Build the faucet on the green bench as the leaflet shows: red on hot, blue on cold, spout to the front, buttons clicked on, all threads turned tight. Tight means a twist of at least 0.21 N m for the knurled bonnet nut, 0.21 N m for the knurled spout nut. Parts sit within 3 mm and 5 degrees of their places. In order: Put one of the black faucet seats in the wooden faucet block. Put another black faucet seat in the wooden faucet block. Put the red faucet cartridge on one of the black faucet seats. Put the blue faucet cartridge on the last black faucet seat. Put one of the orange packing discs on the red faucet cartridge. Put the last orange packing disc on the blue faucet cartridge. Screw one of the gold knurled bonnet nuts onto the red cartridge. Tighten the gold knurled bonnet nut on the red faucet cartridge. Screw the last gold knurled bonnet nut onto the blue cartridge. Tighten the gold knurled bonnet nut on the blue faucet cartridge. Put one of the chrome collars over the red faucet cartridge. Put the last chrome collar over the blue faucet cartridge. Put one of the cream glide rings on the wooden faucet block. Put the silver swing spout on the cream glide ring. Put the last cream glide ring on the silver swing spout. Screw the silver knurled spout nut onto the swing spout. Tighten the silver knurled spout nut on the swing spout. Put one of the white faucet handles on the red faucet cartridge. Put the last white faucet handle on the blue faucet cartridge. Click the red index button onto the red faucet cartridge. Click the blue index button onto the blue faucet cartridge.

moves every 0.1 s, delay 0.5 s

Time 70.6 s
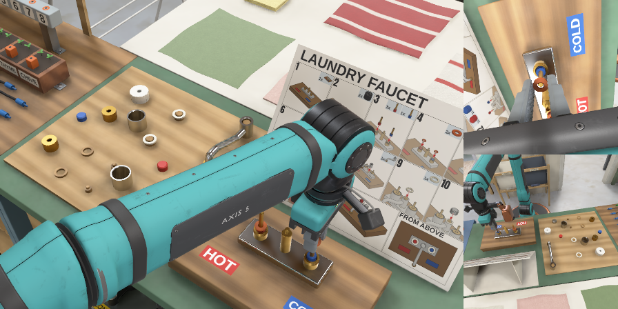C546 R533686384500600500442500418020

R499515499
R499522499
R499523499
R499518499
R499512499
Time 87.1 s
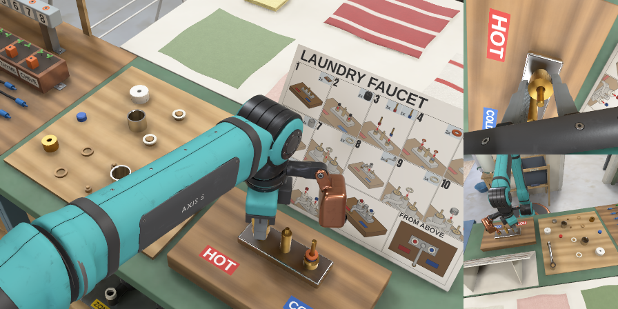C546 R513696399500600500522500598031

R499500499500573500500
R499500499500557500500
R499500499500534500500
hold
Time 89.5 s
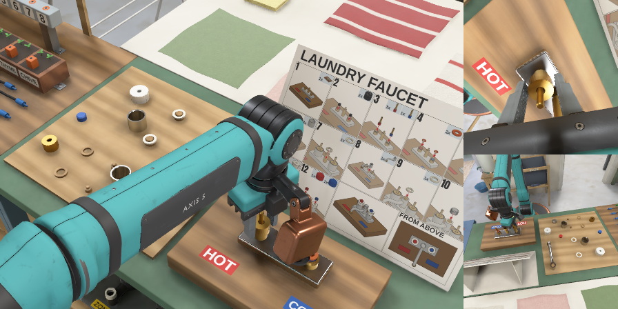C546 R513697399500600499575501566038

R500498499500429500500
R500499499500429500500
R500499499501429500500
R499499499501428500500
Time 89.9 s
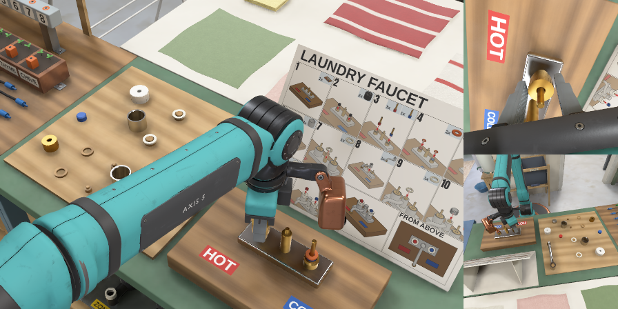C546 R513697399500600500504500600038

R499499499501428500500
R499499500500429500500
R500499500500429500500
R500498500500429500500
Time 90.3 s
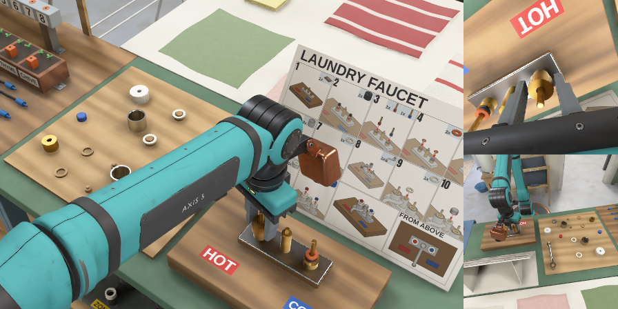C546 R513697399500600499430501572038

R500498499500429501500
R499498499500429501500
R499499499500429500500
R499499499500428500500
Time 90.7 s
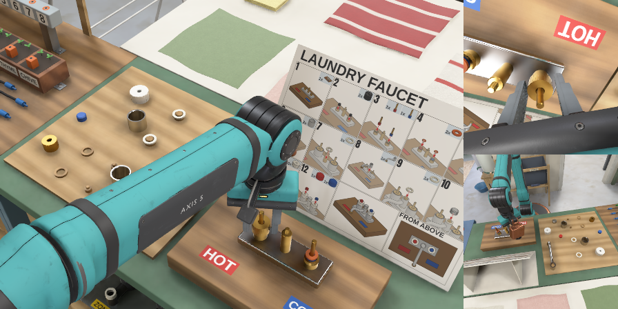C546 R512697399501600500400501499038

R500499499500428500500
R500499499500430500500
R500499500500447500500
R499499500500469500482
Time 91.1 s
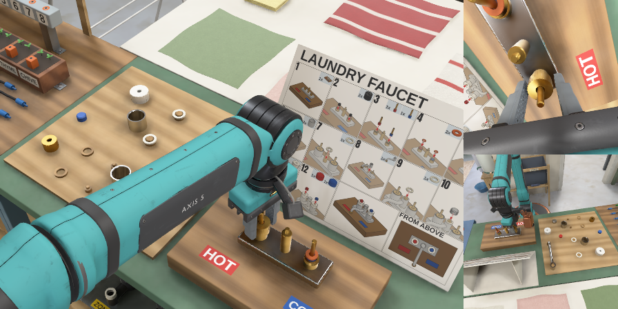C546 R513696399500600500432500427038

hold
hold
hold
R499499499499502500500
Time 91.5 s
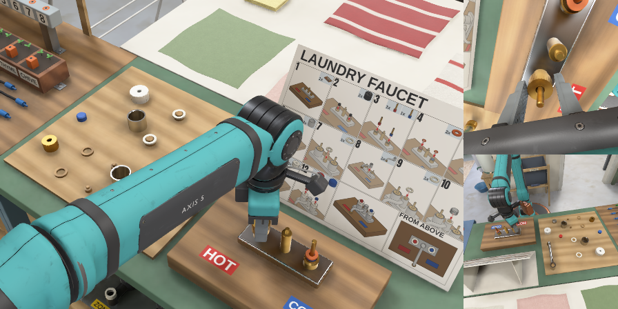C546 R513696399500600501506501400038

R499499499499518500500
R499499499499540500500
R499499499500559500500
R499499499500568500500
R499499499500571500500
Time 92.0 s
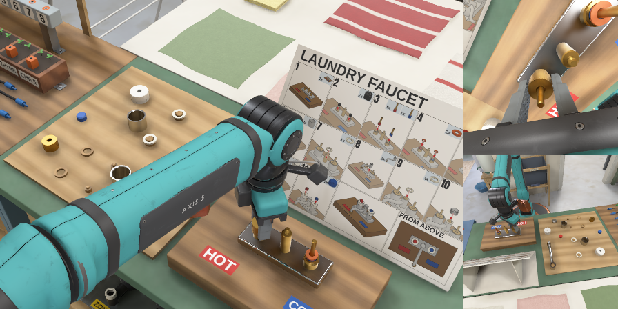C546 R513696399500600501524501403031

R499499499500571500500
R499499499500572500500
R499499499500571500500
R499499499500572500500
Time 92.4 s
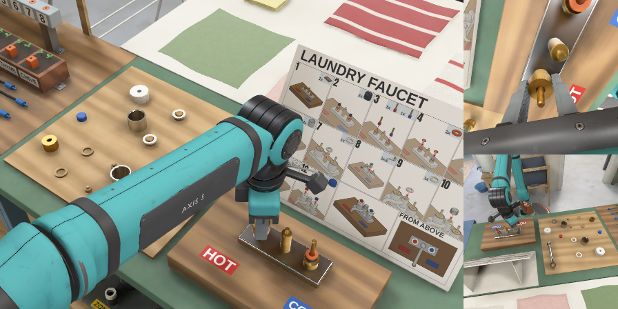C546 R513696399500600500489500401031

R499499499500571500500
R499499499500571500500
R499499499500571500500
R499499499500572500500
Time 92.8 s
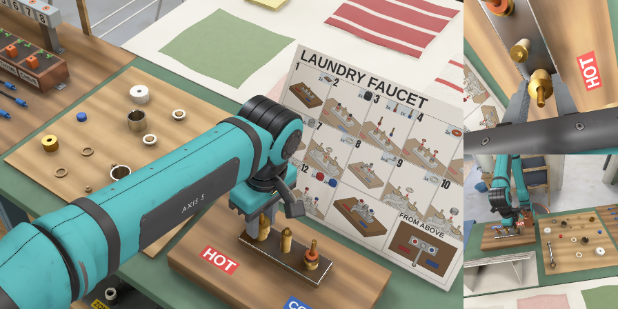C546 R513696399500600500421500439031

R499499499500572500500
R499499499500572500500
R499499499500571500500
R499499499500571500500
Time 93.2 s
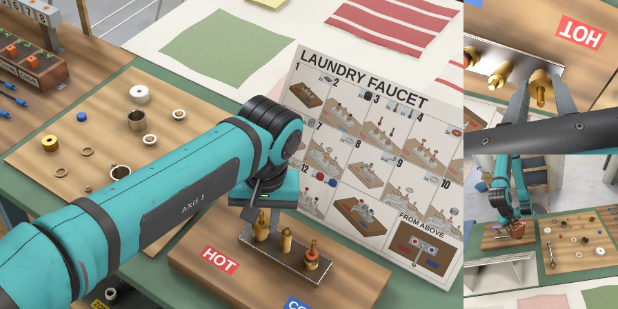C546 R513696399500600500401500515031

R499499499500571500500
R499499499500571500500
R499499499500572500500
R499499499500572500500
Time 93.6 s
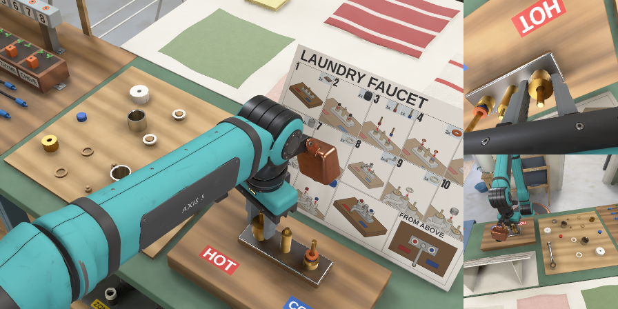C546 R513697399500600500444500583031

R499499499500572500500
R499499499500571500500
R499499499500571500500
R499499499500571500500
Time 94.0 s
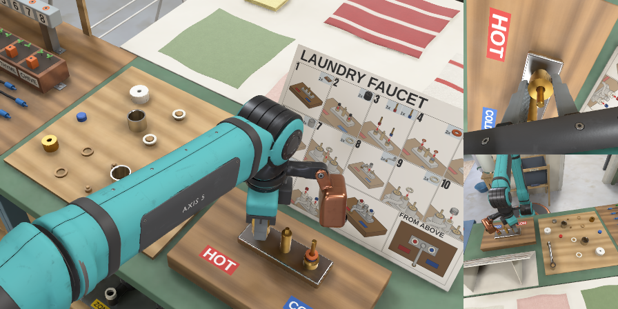C546 R513697399500600500521500598031

R499499499500571500500
R499499499500561500500
R499499499500540500500
hold
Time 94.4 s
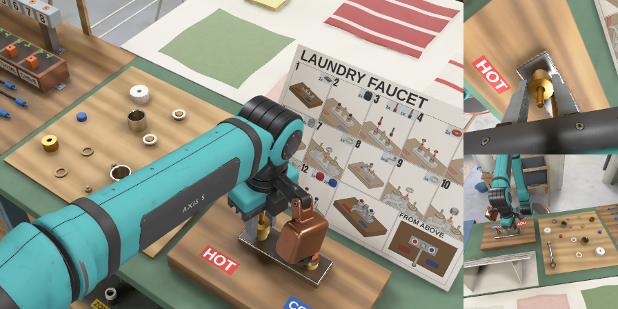C546 R513697399500600500585500552031

R499499499500506500500
hold
hold
R499499499500500500510
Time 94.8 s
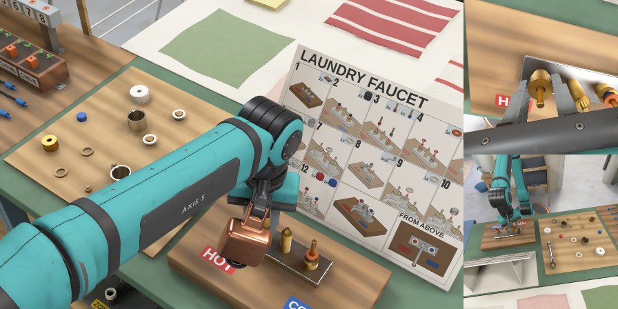C546 R513697399500600500597500476031

R499499499500500500507
hold
hold
R500499500500498500500
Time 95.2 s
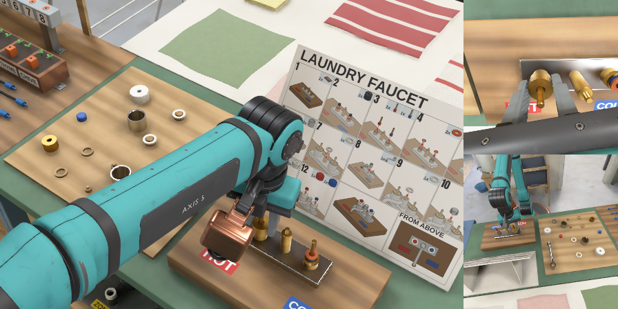C546 R513697399500600500592500460031

R500499500500480500500
R500499500500458500500
R499499499500439500500
R499499499500431500500
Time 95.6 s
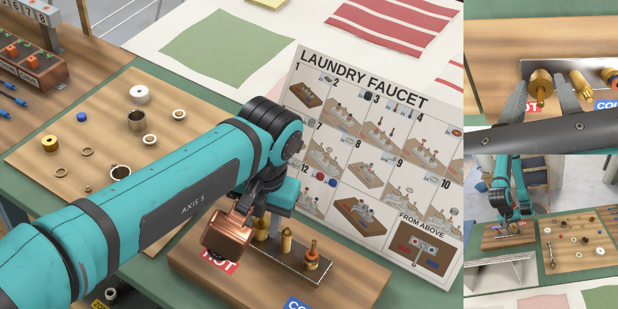C546 R513697399500600500592500460038

R499499499500429500500
R499499499500429499500
R499499499501429499500
R499499499501428500500
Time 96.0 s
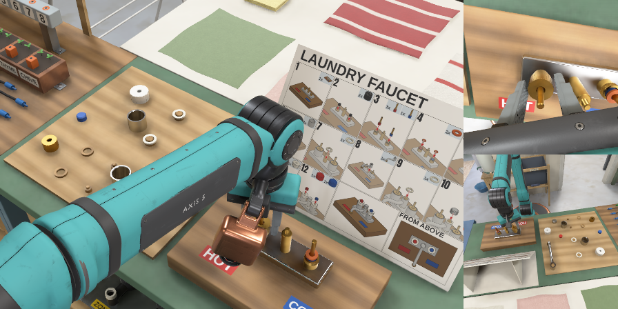C546 R513697399500600500599500485038

R499499499500428500500
R500499500500428500500
R500499500500429499500
R500499499501429500500
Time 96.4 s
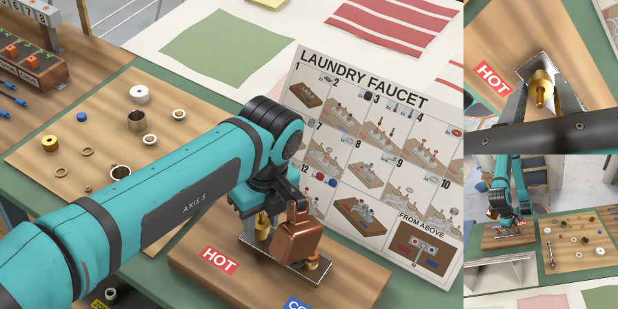C546 R513697399500600500579500561038

R499499499501429500500
R499499499501429500500
R499498499500429500500
R499498499500429500500
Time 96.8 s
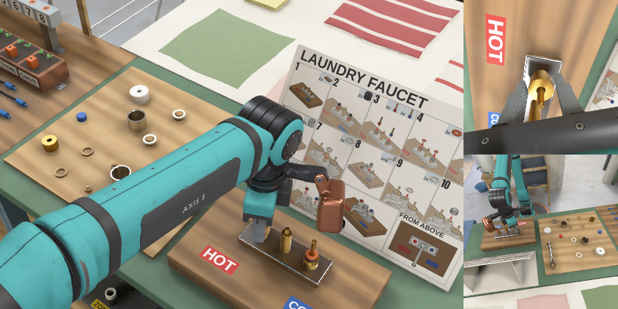C546 R513697399500600500510501600038

R500499499500429500500
R500499499501428500500
R500499499501428500500
R499499499500428500500
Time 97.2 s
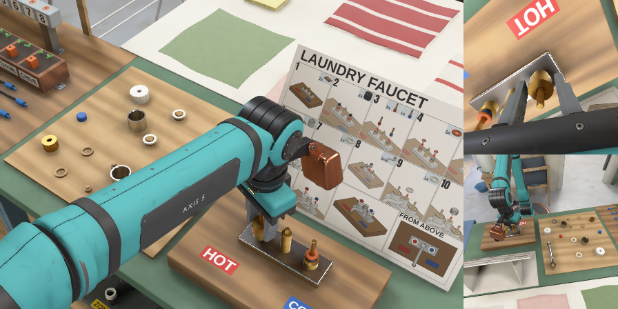C546 R513697399500600500435500576038

R499499499500429500500
R499499500500429500500
R500499500500429500500
R500499500500429500500
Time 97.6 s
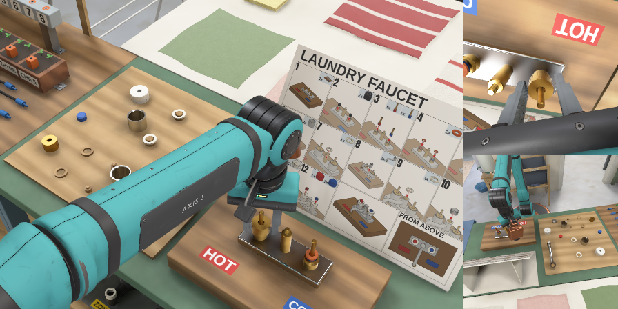C546 R513697399500600500400500505038

R500499499500429500500
R499499499499429500500
R499499499499441500500
R499499500499462500500
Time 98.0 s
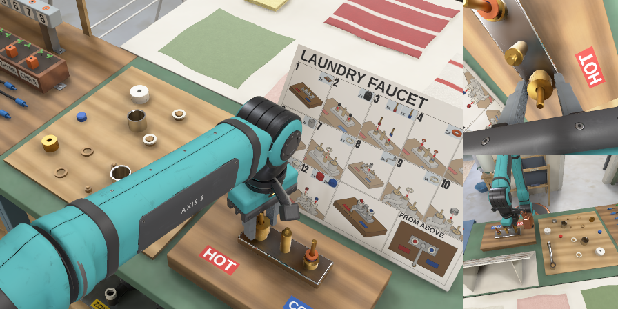C546 R513697399500600500428500431038

R500499500500483500482
hold
hold
R499499499500500500500
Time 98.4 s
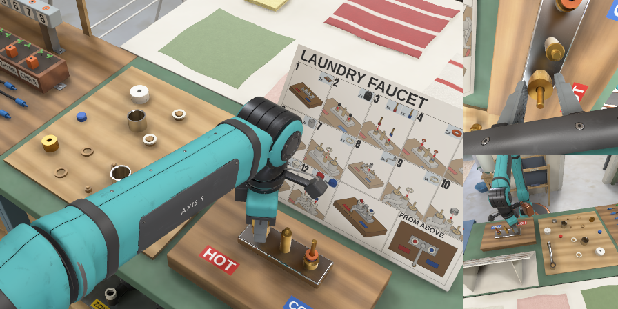C546 R513697399500600500500500400038

R499499499500512500500
R499499499500534500500
R499499499500554500500
R499499499500566500500
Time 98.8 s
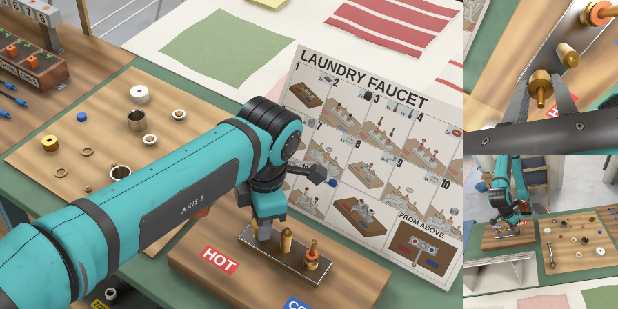C546 R513697399500600500523500403031

R499499499500570500500
R499499499500571500500
R499499499500572500500
R499499499500572500500
R499499499500572500500
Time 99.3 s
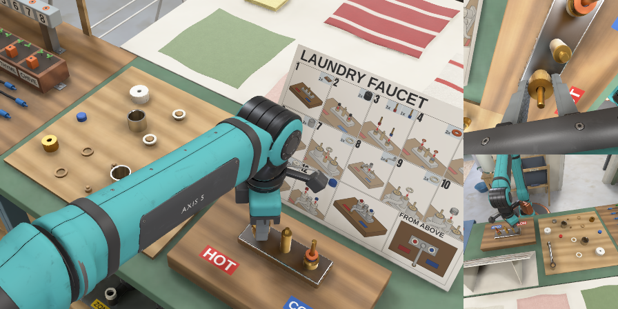C546 R513697399500600500495500400031

R499499499500571500500
R499499499500571500500
R499499499500571500500
R499499499500571500500
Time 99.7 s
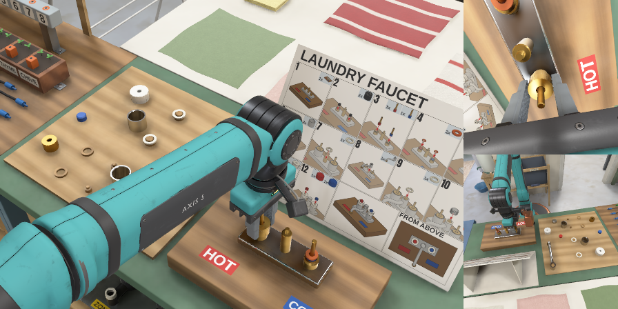C546 R513697399500600500425500434031

R499499499500571500500
R499499499500572500500
R499499499500572500500
R499499499500572500500
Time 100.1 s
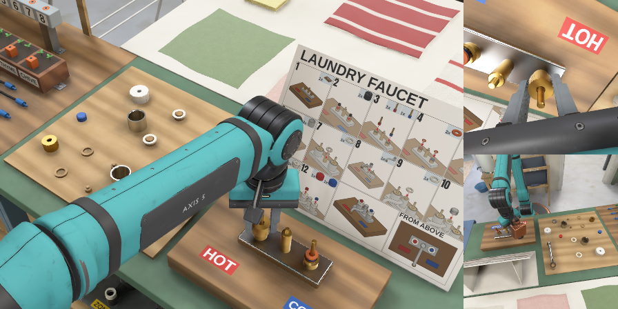C546 R513697399500600500400500509031

R499499499500571500500
R499499499500571500500
R499499499500571500500
R499499499500571500500
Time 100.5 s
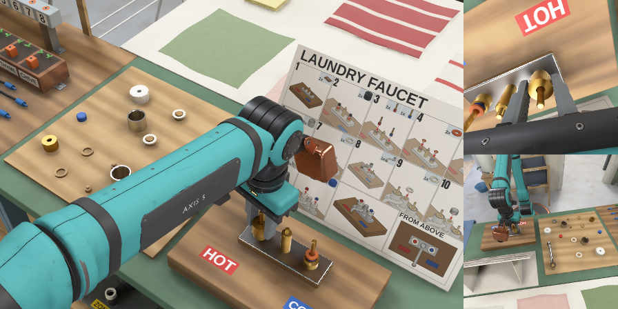C546 R513697399500600500438500579031

R499499499500572500500
R499499499500572500500
R499499499500572500500
R499499499500571500500
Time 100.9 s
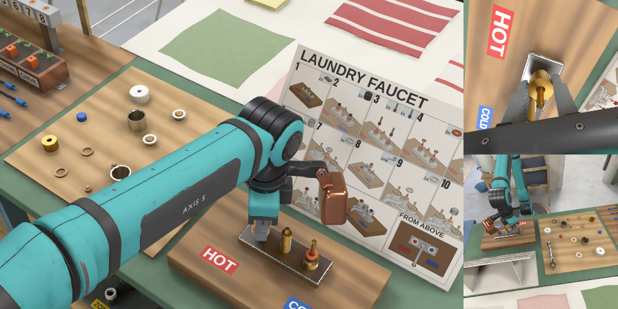C546 R513697399500600500515500599031

R499499499500571500500
R499499499500566500500
R499499499500547500500
hold
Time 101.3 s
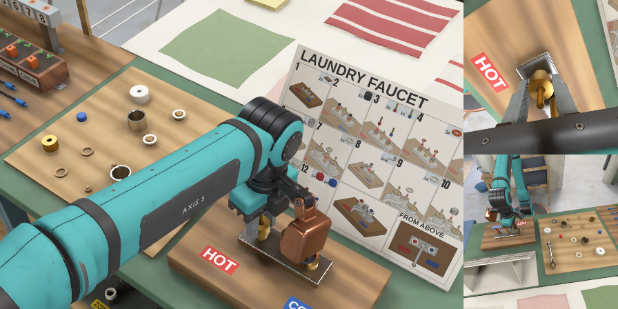C546 R513697399500600500582500557031

hold
hold
hold
R499499499500500500510
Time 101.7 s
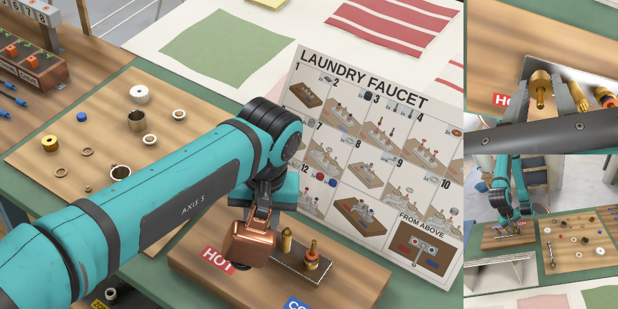C546 R513697399500600500598500481031

R499499499500500500507
hold
R500499500500486500500
R500499500500464500500
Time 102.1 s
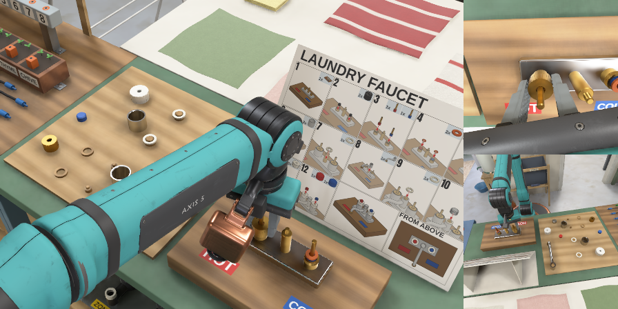C546 R513697399500600500592500460031

R500499500500444500500
R499499499500433500500
R499499499500429500500
R499499499500428500500
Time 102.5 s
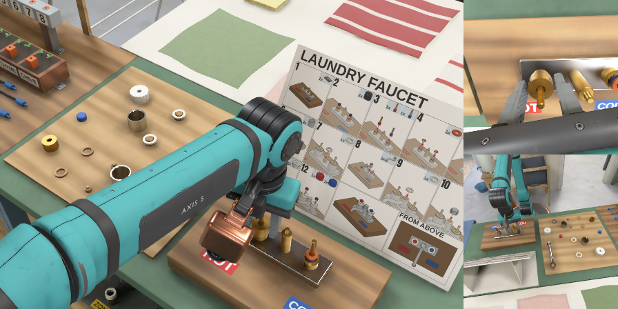C546 R513697399500600500591500460038

R499499499500428499500
R499499499500429499500
R499498499500429499500
R499498499500429500500
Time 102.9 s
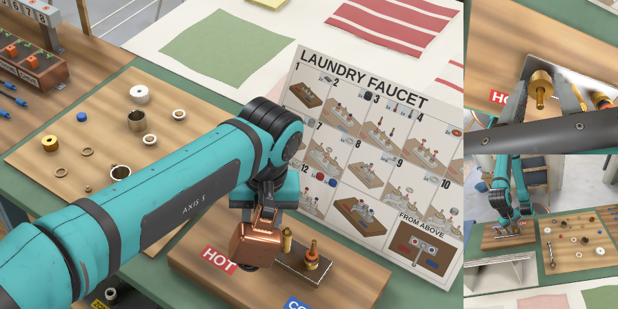C546 R513697399500600500600500509038

R500499499500429500500
R500499499500429500500
R500499499501428500500
R499499499501428500500
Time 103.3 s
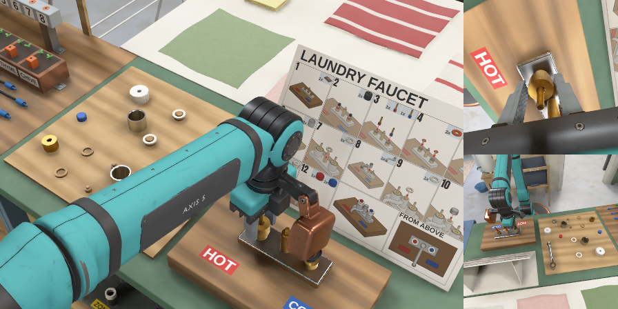C546 R513697399500600500562500578038

R499499499501428500500
R499499500500429500500
R499499500500429500500
R500499500500429500500
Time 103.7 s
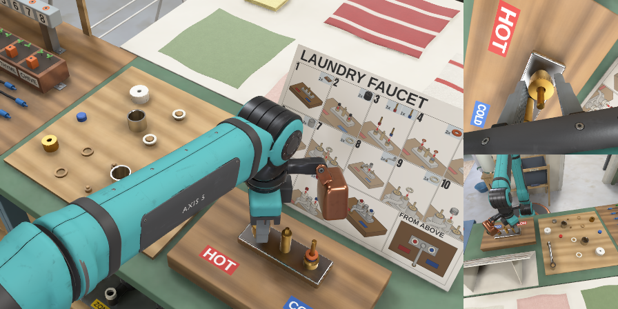C546 R513697399500600499486501599038

R500499499500429500500
R500499499500429500500
R499499499500429501500
R499499499500428501500
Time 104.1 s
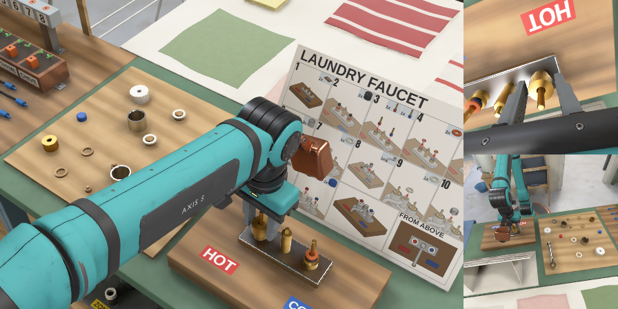C546 R513697399500600500418500558038

R499499499500428501500
R500499499500429500500
R500499499500429500500
R500499500500429500500
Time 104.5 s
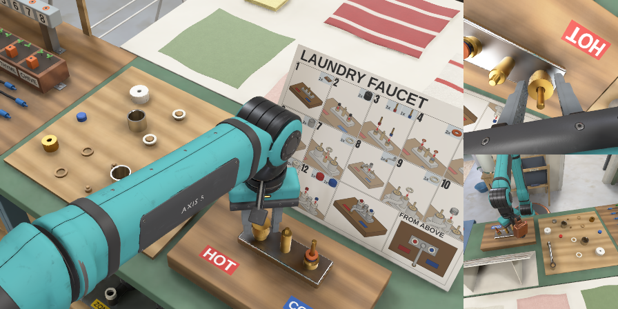C546 R513697399501600500402501481038

R499499500500435500500
R499499500500455500500
R499499499500477500482
hold
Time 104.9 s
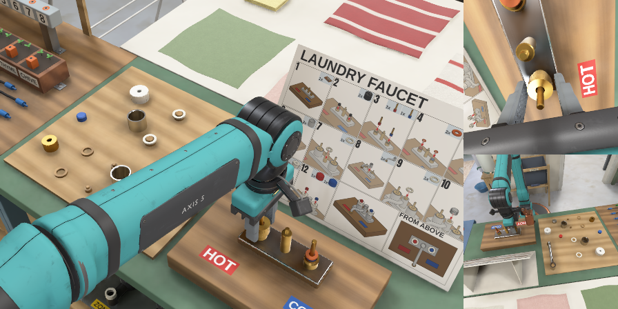C546 R513697399500600500447500415038

hold
hold
R500499499500507500500
R500499499500527500500
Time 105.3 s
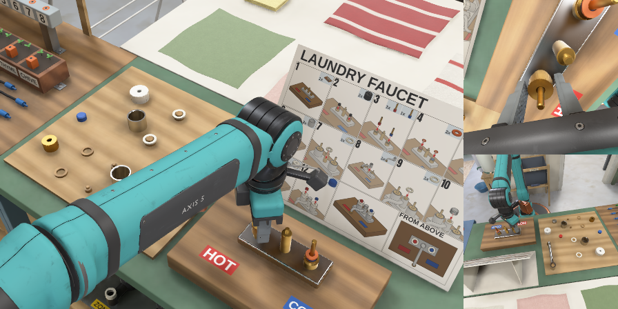C546 R513697399500600500517500401038

R500499499500549500500
R500499499500564500500
R500499499500570500500
R500499499500571500500
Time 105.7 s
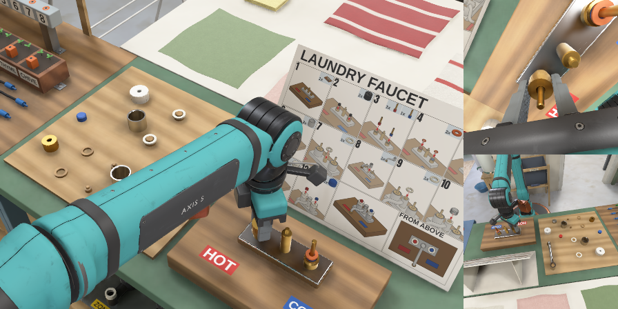C546 R513697399500600500523500403031

R499499499500572500500
R499499499500572500500
R499499499500572500500
R499499499500572500500
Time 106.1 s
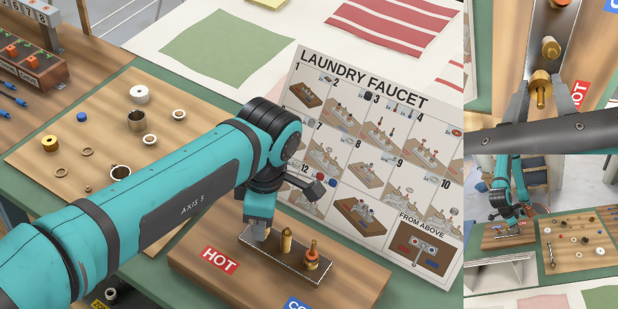C546 R513697399500600500472500404031

R499499498500572500500
R499499498500572500500
R499499498500572500500
R499499498500572500500
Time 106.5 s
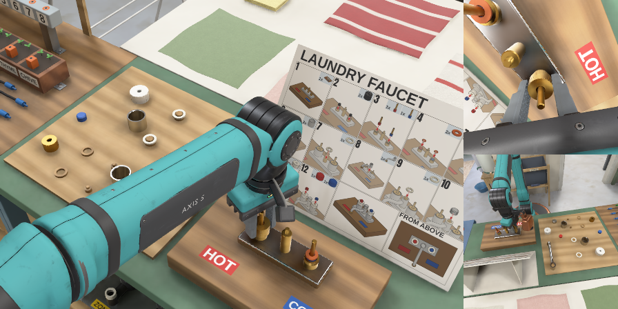C546 R513697399500600500411500454031

R499499499500572500500
R499499499500572500500
R499499499500572500500
R499499499500572500500
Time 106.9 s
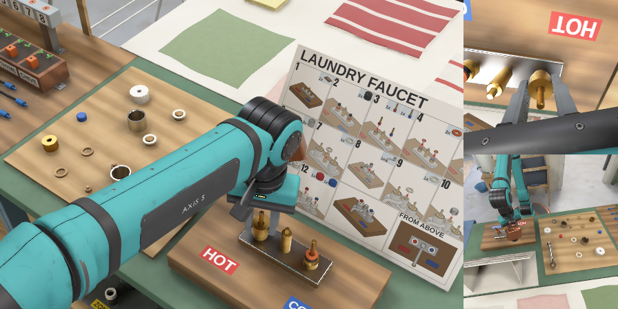C546 R513697399500600500406500533031

R499499499500571500500
R499499499500571500500
R499499499500571500500
R499499499500572500500
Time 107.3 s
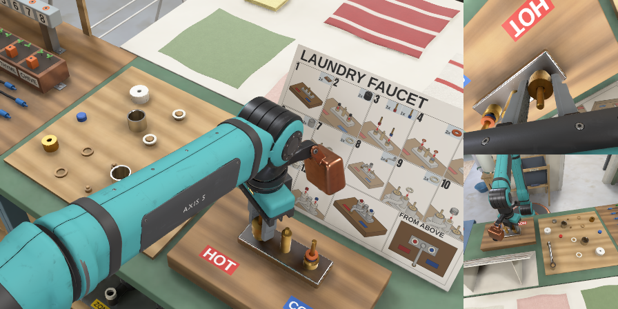C546 R513697399500600500459500591031

R499499499500572500500
R499499499500572500500
R499499499500571500500
R499499499500571500500
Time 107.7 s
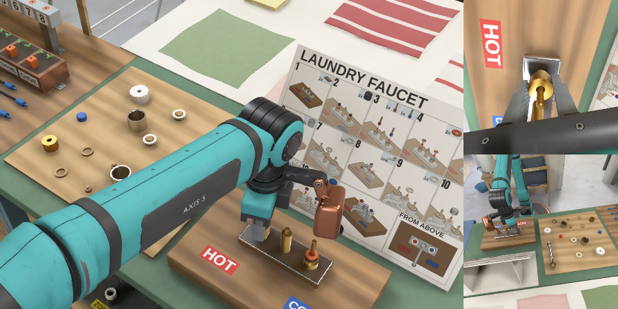C546 R513697399500600500538500592031

R499499499500570500500
R499499500500553500500
R499499500500531500500
hold
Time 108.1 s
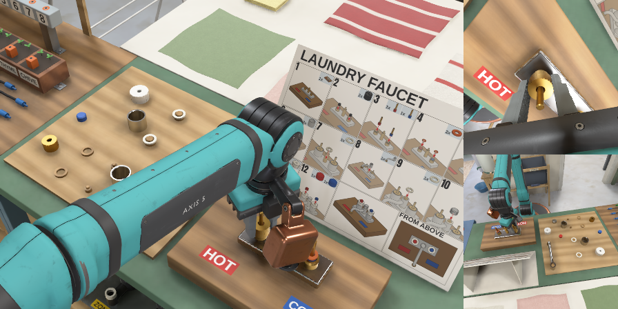C546 R513697399500600500593500535031

hold
hold
hold
R499499499500500500510
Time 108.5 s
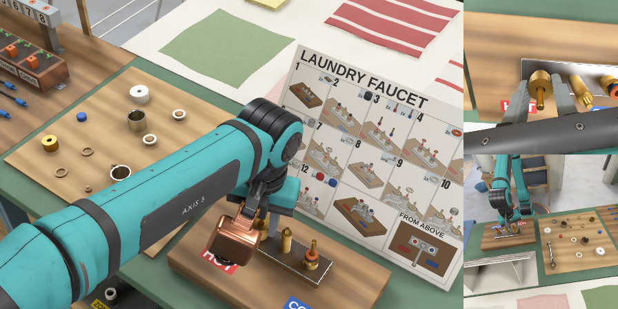C546 R513697399500600500594500465031

R499499499500500500507
hold
hold
R500498499500492500500
R500498500500471500500
